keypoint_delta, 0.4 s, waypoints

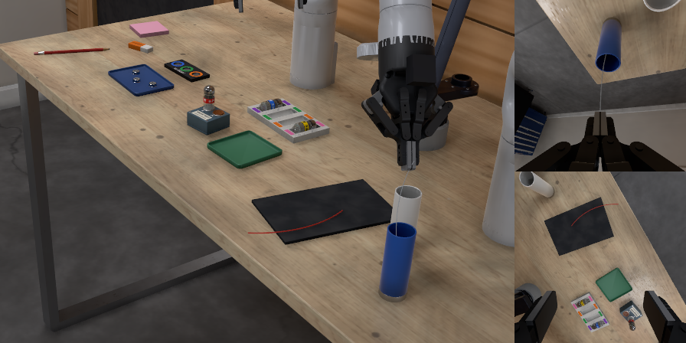R 37 397 1243, 9 99 -9, -99 9 -6, 85. L 222 509 979, 3 81 -59, 97 11 21, 0. Camera 731, 2 49 87, 100 -4 0

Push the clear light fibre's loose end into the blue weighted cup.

L502539499502501501493499499
